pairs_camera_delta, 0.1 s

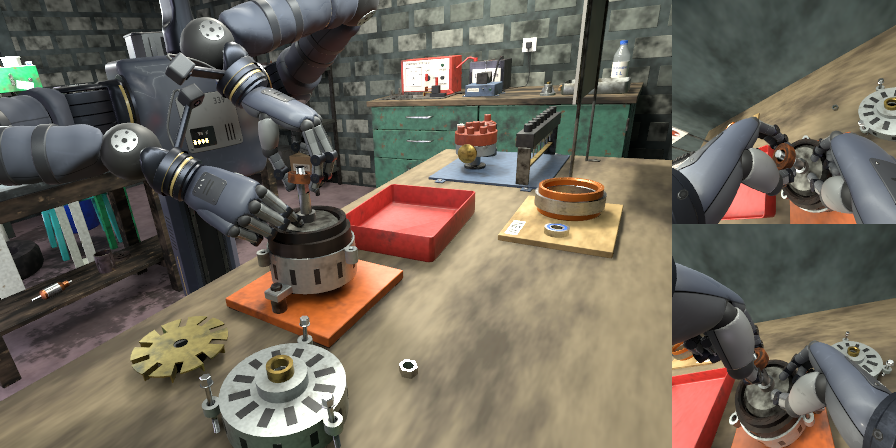R -66 -8 594, 65 38 65, 62 23 -75, 8, tips 17 31 124, 15 63 125, 6 44 74, -10 40 66, -21 39 60. L -50 -60 596, 16 92 35, -94 4 33, 24, tips 15 -31 123, 25 -69 126, 6 -69 125, -10 -43 56, -22 -42 51. Camera 345, -9 -92 -37

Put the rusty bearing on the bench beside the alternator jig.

R: position x=+0 y=+9 z=+4 rotation rx=-0.2 ry=-0.1 rz=+0.8 grip=+6 thumb thumb_x=-9 thumb_y=-4 thumb_z=+0 index index_x=-2 index_y=+3 index_z=+0 middle middle_x=+0 middle_y=+0 middle_z=-1 ring ring_x=+0 ring_y=+0 ring_z=+0 little little_x=+0 little_y=+0 little_z=+0 | L: position x=-1 y=-9 z=-3 rotation rx=-0.2 ry=+0.0 rz=-0.2 grip=-15 thumb thumb_x=+3 thumb_y=-28 thumb_z=-12 index index_x=-3 index_y=+16 index_z=-5 middle middle_x=-1 middle_y=+13 middle_z=-6 ring ring_x=+0 ring_y=+1 ring_z=+0 little little_x=+0 little_y=+0 little_z=+0
